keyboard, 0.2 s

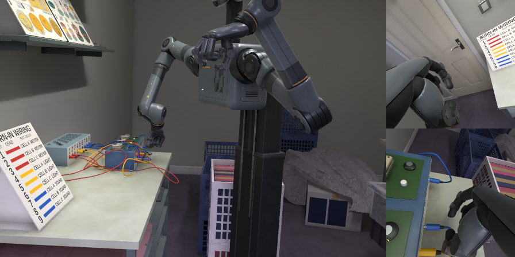R -200 428 2001, -34 94 -8, 37 21 90, 11, tips 16 27 107, 26 65 109, 6 44 71, -13 41 62. L 46 10 1079, -19 98 -7, 92 20 35, 10, tips 18 -28 107, 26 -65 109, 6 -44 75, -13 -40 67. Base. Camera 1307, 1 16 99, 100 -4 0

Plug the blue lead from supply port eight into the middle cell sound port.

R> d19 r5 thumb 1 1 1 middle 0 0 1 ring 0 0 2
